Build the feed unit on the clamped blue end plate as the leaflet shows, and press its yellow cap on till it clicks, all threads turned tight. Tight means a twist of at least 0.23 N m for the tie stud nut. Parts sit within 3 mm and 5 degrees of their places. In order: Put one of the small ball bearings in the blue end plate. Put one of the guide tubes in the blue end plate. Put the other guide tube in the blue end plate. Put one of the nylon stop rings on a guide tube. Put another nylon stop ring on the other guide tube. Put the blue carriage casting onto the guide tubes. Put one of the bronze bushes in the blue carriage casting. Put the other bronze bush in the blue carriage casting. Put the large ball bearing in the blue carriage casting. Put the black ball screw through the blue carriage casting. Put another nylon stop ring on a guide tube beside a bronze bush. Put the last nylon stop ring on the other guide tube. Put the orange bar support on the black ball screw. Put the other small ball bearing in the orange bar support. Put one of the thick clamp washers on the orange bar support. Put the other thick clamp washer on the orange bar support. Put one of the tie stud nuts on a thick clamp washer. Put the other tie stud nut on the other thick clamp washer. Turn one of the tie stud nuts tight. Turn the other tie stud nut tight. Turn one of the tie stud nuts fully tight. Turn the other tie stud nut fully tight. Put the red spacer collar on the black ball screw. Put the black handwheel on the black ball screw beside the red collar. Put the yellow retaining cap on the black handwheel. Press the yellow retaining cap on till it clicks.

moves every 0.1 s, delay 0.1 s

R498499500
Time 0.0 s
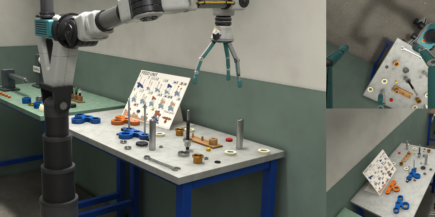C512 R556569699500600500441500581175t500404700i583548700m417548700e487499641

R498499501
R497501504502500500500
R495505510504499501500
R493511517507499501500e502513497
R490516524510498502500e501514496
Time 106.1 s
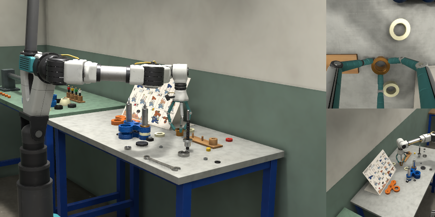C512 R524654851500600500489500599042t500473699i524514699m476514699e489573766

R499492500t500511497e500495500
R499480500e501489502
R495465501
R486452503
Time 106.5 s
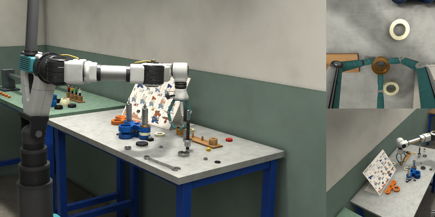C512 R524652851500600500489500599042t500473698i524514699m476514699e489572766

R474446504
R460446506
R451449508e499478497
R446450509e498476499
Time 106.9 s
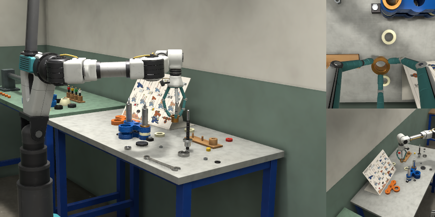C512 R516634853501600500489500599042t500473698i524514699m476514699e489565764

R445451509e498477502
R444451508e497476504
R443452509e497478506
R444452509e495474510
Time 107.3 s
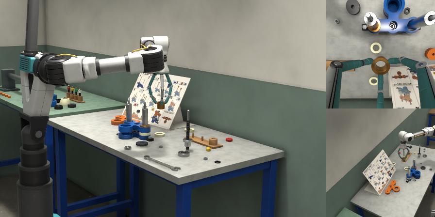C512 R498618855501600500489500599042t500473698i524514699m476514699e488557764

R444452509m517492495
R445451508
R444455508
R446460508
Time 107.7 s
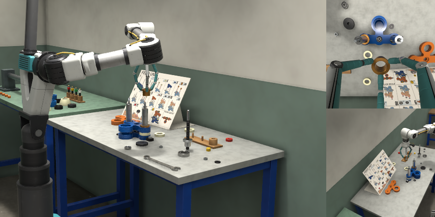C512 R479602858501600500489500599042t500473698i524514699m476514699e486548768

R450475508
R455498507500499500500
R466524505e501507508
R480544503e505519501
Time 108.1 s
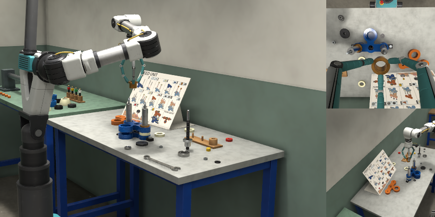C512 R463596861501600500488500599042t500473698i524514699m476514699e484542773

R491548501e506522498
R497539500500500501500
R498525500
R498512500
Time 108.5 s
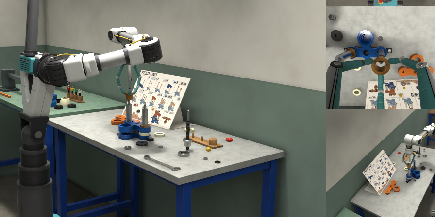C512 R460611861501600500488500599042t500473698i524514699m476514699e486547774

R498504500
hold
hold
R498503500
R497509500
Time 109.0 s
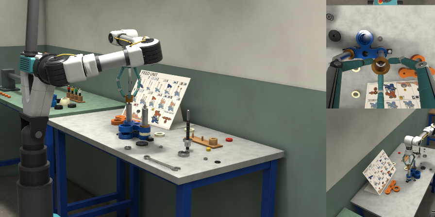C512 R460613861500600500488500599042t500473698i524514699m476514699e486549774

R497518500
R498526500
R498537500
R499545501
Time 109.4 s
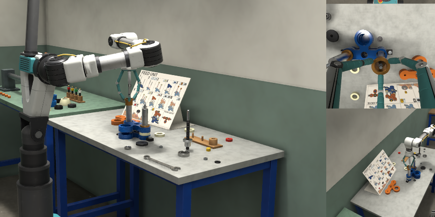C512 R460617861500600500488500599042t500473698i524514699m476514699e487552774

R499546501e503524499
R499541501
R499531500
R498523500
